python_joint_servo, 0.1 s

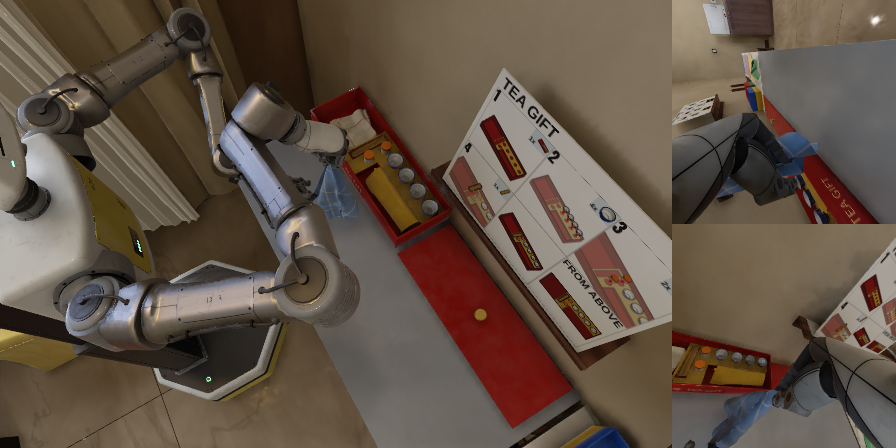R joints 99 52 -79 127 73 -101 121, 590 -98 368, 0 0 -100, 89 -46 0, 0, tips 17 41 135, 19 54 135, 7 48 68, -11 47 60. L joints 76 41 -108 127 -10 -57 29, 543 -28 158, 84 2 -55, 7 99 14, 12, tips 15 -31 134, 16 -71 135, 7 -47 81, -11 -43 72. Torso joints 759. Base. Camera 405 -563 1169, 14 37 -92, 87 -48 -6
right.servo_j([1.726, 0.907, -1.375, 2.216, 1.274, -1.765, 2.112])
right.gripper.move(0.000)
right.move_thumb(0.017, 0.041, 0.135)
right.move_index(0.019, 0.054, 0.135)
right.move_middle(0.007, 0.048, 0.068)
right.move_ring(-0.011, 0.047, 0.060)
left.servo_j([1.329, 0.722, -1.892, 2.219, -0.168, -1.004, 0.506])
left.gripper.move(0.012)
left.move_thumb(0.015, -0.031, 0.134)
left.move_index(0.016, -0.071, 0.135)
left.move_middle(0.007, -0.047, 0.081)
left.move_ring(-0.011, -0.043, 0.072)
torso.move(0.759)
base.move(0.000, 0.000, 0.000)

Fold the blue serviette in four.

right.move_thumb(0.020, 0.066, 0.125)
right.move_index(0.022, 0.033, 0.126)
left.servo_j([1.331, 0.723, -1.887, 2.207, -0.164, -0.990, 0.505])
left.move_index(0.016, -0.070, 0.136)
left.move_middle(0.006, -0.047, 0.080)
left.move_ring(-0.011, -0.043, 0.071)
